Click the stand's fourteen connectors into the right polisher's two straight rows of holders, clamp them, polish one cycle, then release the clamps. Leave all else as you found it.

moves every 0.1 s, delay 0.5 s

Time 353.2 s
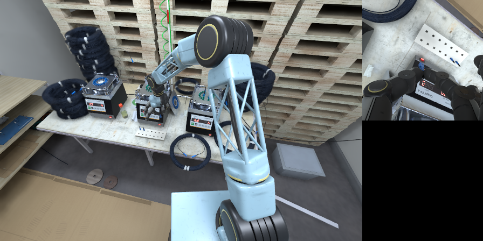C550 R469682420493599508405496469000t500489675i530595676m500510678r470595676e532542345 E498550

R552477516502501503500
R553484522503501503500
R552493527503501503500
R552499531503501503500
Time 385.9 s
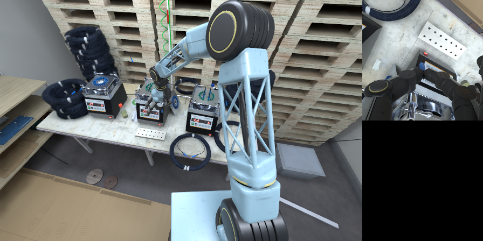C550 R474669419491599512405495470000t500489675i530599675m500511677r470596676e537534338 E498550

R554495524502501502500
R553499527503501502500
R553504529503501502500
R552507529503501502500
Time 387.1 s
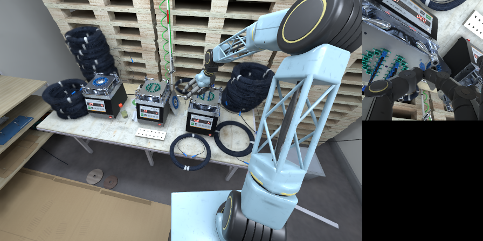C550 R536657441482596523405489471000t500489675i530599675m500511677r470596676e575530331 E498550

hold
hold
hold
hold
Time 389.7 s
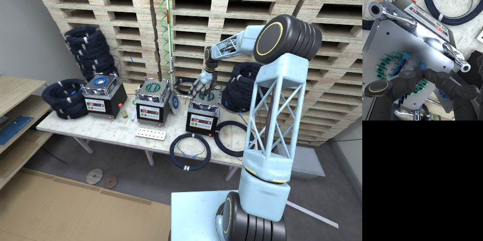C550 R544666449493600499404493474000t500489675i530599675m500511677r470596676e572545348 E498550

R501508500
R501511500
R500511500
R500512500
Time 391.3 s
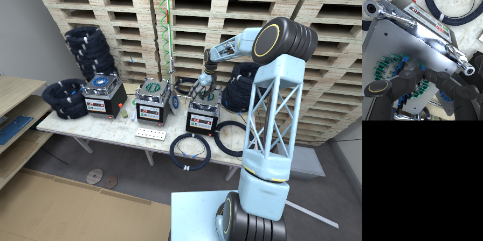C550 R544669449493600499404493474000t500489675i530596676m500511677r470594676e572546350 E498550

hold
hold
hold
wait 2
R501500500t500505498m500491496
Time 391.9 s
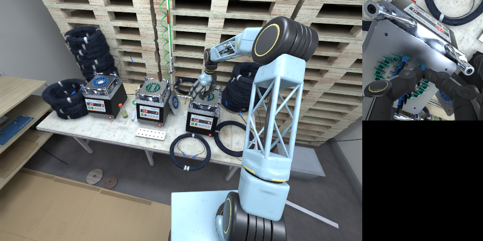C550 R544669449493600499404493474000t500489675i530595676m500511677r470594676e572546350 E498550

Rt500501500m500499500
Rt500499500m500501500
R500501500
Rt500499499m500500499
Rt500499499m500500499
Rt500495500m500504500
Rt500496500m500504500
Rt500496500i500505497m500503500r500506497
R500498500t500497500i500516491m500501500r500516491
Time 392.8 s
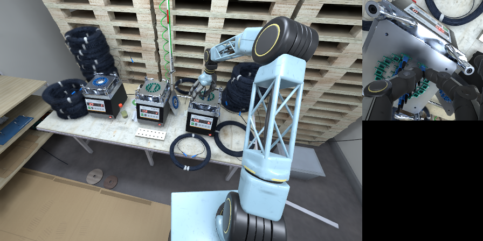C550 R544669449493600499404493474003t500488676i530595676m500513678r470594676e572546350 E498550

R500494500m500499500r500516491
R500487499i500512493r500513492
R500480499500501500500i500511493m500500501r500511492
R500474503500504500500i500511493r500511492
R501471509500509499500i500509493r500509494
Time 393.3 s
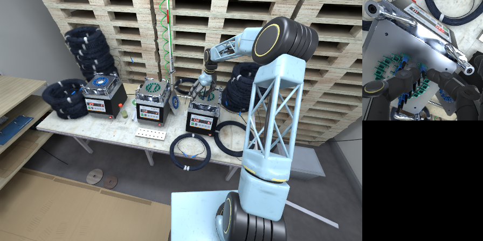C550 R544669449493600499404493474009t500484675i530595676m500517678r470595676e572546350 E498550

R502477518499514498500i500505495r500506495
R503486528499517498500i500504496r500503497
R504496534499519498500i500503497r500502498
R505501537500520498500i500503497
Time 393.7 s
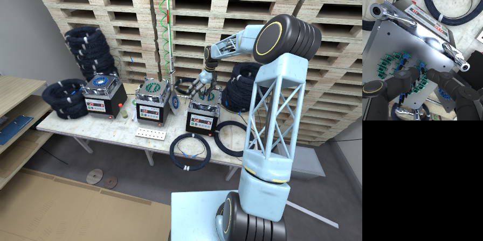C550 R544664449493600499403493475012t500482675i530614665m500516678r470614665e571544348 E498550

R504501535500519497500
R503501532500518497500i500503497
R503502527500517497500i500503497
R503502521500515498500i500503497
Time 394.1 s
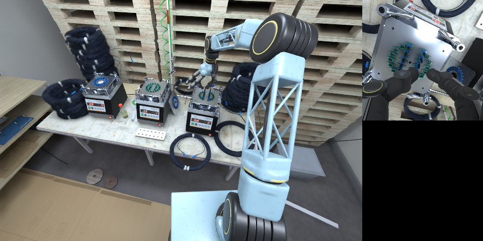C550 R545654455495600500400495492012t500481675i530619662m500517678r470623658e568545350 E498550

R502501513501510499500i500504496
R500501506501505499500
Ri500506495
hold
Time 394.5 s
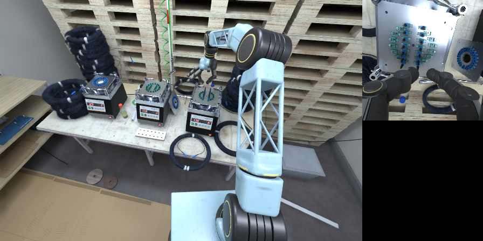C550 R547654469498600500402498519012t500481675i530617663m500517678r470624657e563555359 E498550

hold
Ri500505496
Rt500504503i500494504m500499502r500492507
Rt500531499i500460522m500504508r500453528
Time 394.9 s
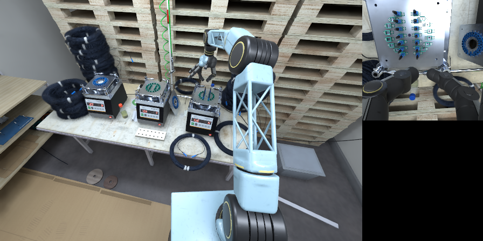C550 R548654475500600500406500534012t500481675i530615665m500517678r470624657e560561363 E498550

Rt500554489i500421529m500495508r500415533
Rt500556482i500410519m500493507r500406522
Rt500541482i500436506m500492502r500436507
Rt500528483i500468499m500487500
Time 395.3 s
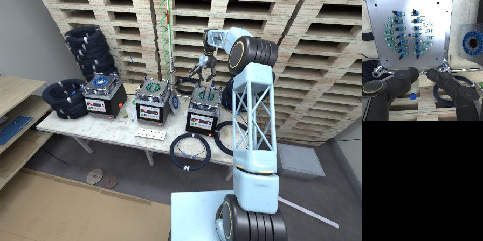C550 R547654475500600500406500534012t500481675i530619662m500517678r470624657e560561363 E498550

Rt500521486i500486498m500484499r500486498
Rt500511491i500489495m500477496r500488495
Rt500501495i500488482m500468481r500488482
Rt500485499i500492460m500473459r500495461
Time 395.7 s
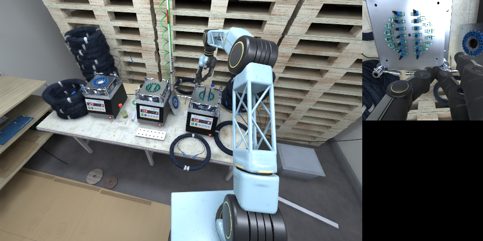C550 R547654475500600500406500534000t500516676i530550691m500530690r470549691e560561363 E498550

Rt500480500i500506452m500479449r500507452
Rt500477503i500512465m500483453r500512464
Rt500478507i500511484m500483468
Rt500490502i500506494r500505494
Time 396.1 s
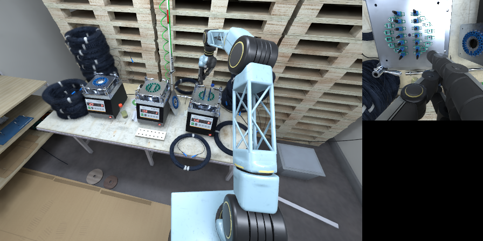C550 R547654475500600500406500534000t500522675i530513688m500538692r470513689e560561363 E498550

Ri500503498m500500495r500502498
R500502501500501500500t500498502m500498495
R500506506501505500500
R499513512502510500500t500501501
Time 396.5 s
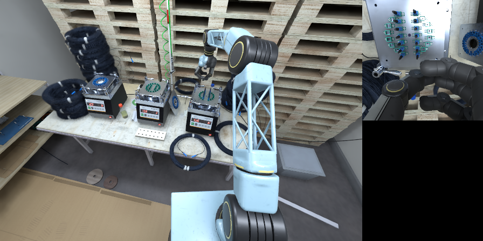C550 R547654475500600500406500534000t500507672i530508638m500521648r470510638e560561363 E498550

R497524517503515500500m500499499
R496533517503518500500m500499499
R497537511503518500500t500501500m500499499
R499535504503515500500
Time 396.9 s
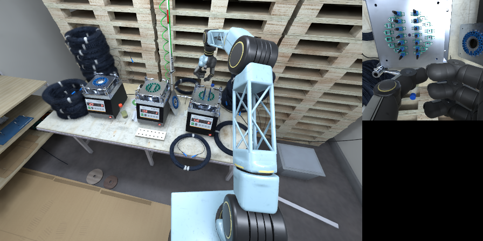C550 R547654476500600500406500534000t500498674i530514632m500517635r470514632e560561363 E498550

R499526500503510499500t500502501m500499499
R500517501
R502509508502501500500m500499500
R505504515503500500500
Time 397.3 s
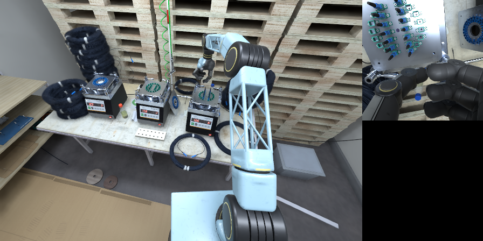C550 R547662481500600503414499551000t500498675i530514632m500516633r470514632e557567367 E498550

R503503521508500498500
R497504524513500496500
R490504523516500496500
R484502522515500496500
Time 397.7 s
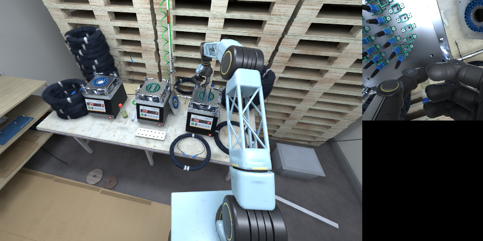C550 R546673483502600506423498563000t500500676i530514632m500515632r470514632e555570369 E498550

R480501519510500497500t500500499
R476501515
R476501510
R479501505
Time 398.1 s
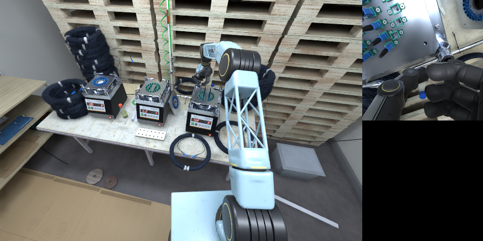C550 R547674491504599515423494563000t500500676i530514632m500514632r470514632e554572370 E498550

R484500501
R491501498
R504501493499500501500
R517500487496500502500
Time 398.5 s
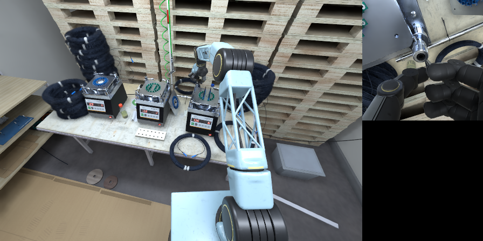C550 R540675499508596528423488562000t500500676i530514632m500514632r470514632e548573370 E498550

R532499479493500502500
R541499473491500502500
R546498469490500503500
R548498468489500503500
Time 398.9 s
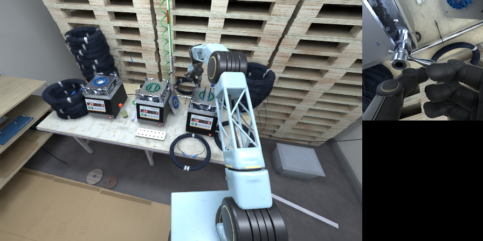C550 R533674500508596529422488562000t500500675i530514632m500514632r470514632e544574371 E498550

R548499471489500503500
R543501475489500503500
R533501482492500502500
R523501490495500502500
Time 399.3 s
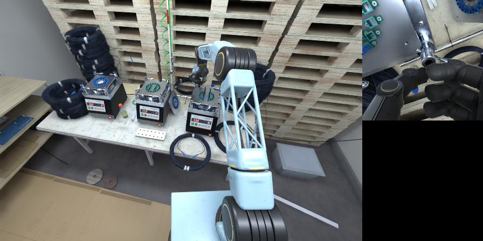C550 R541674494506597523423490563000t500500675i530514632m500514632r470514632e551570368 E498550

R513501503
R509502514500500500500
R511504522503500498500
R516504522505500498500t500500501
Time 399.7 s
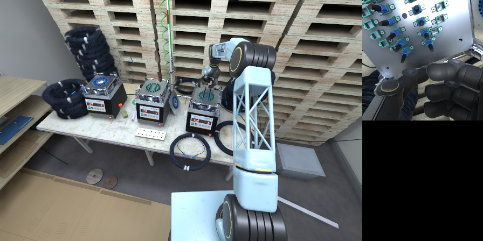C550 R562673480502600508423497564000t500500675i530514632m500514632r470514632e564566366 E498550

R522503518506500498500
R527502513506500498500
R529502506505500499500
R529502500
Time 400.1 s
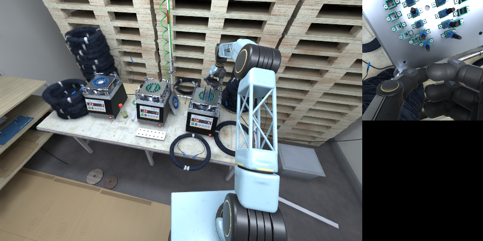C550 R569673480500600504423498564000t500500675i530514632m500514632r470514632e568569367 E498550

R524501496
R517501494
R509501495
hold
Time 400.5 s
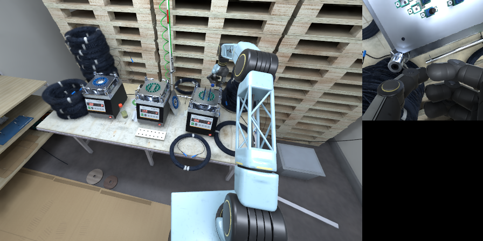C550 R577674488503599511423495563000t500500676i530514632m500514632r470514632e570573369 E498550

Rt500499500
hold
hold
R498491498499498500500
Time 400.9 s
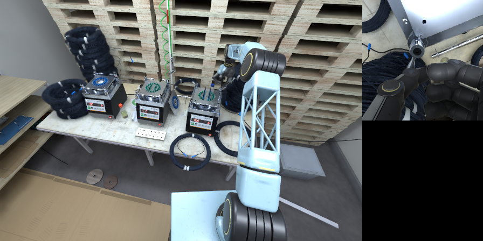C550 R587674487503599513423494563000t500501676i530514632m500514632r470514632e575572368 E498550

R496480494499495500500
R491469486499492500500
R486468476498488500500
R481475467497485499500
R479487460497483499500
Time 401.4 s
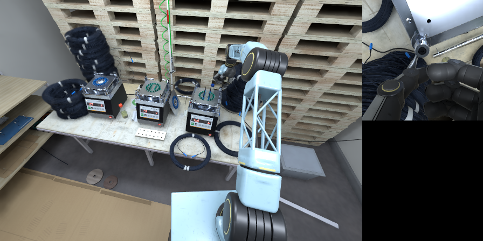C550 R587674486503599513423494563000t500501676i530514632m500514632r470514632e575572367 E498550

R478496456497482500500
R478499456496481500500
R478501455496480500500
R477502456496480500500
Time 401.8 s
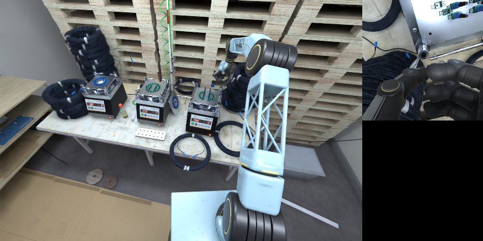C550 R583662480502599512415495552000t500500676i530514632m500514632r470514632e575563362 E498550

R477501455496481500500
R477502456496481500500
R476508458496482500500
R477516463496484500500
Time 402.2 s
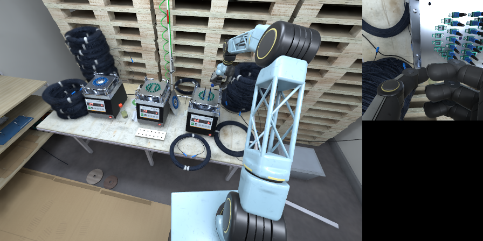C550 R574660462501600508404498529000t500500676i530514632m500514632r470514632e575548351 E498550

R480526475497486500500
R485532488497488500500
R491527496498492500500
R495518499
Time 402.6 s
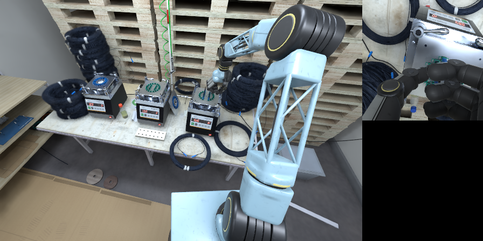C550 R565661444500600504400500502000t500500676i530514632m500514632r470514632e574538341 E498550

R496507492
R496504483
R499503475
R504503472
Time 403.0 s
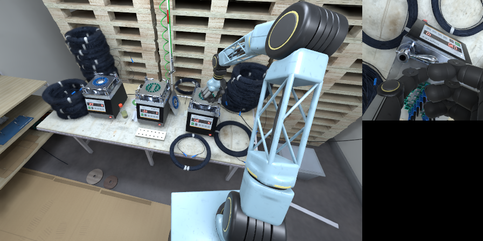C550 R558671435500600500401500484000t500500676i530514632m500514632r470514632e574537340 E498550

R511503472
R517502475
R523502479
R527501485
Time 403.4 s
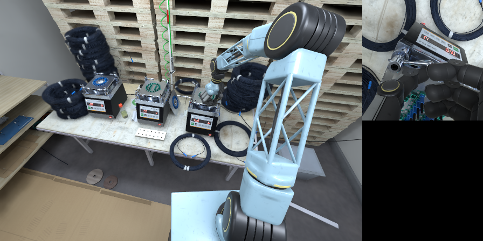C550 R556674431500600500402500482000t500500676i530514632m500514632r470514632e573537340 E498550

R524501492
R517501499
R502501507
R486501514
